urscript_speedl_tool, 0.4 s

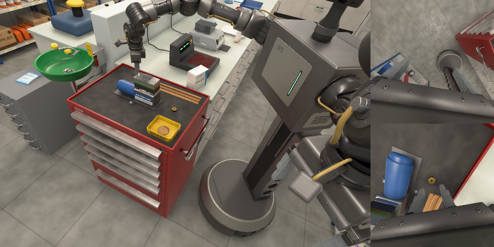R -191 600 944, 0 100 0, -14 0 99, 37. L 220 320 136, 0 100 0, -21 0 98, 110. Camera 1576, 7 72 69, 100 -10 0

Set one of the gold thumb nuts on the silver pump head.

speedl(in_tool([0.000, 0.000, 0.070, 0.01, -0.01, -0.23]), a=5) # right
rq_move(169) # right
speedl(in_tool([0.000, 0.000, 0.000, 0.00, 0.00, 0.00]), a=5) # left
rq_move(0) # left
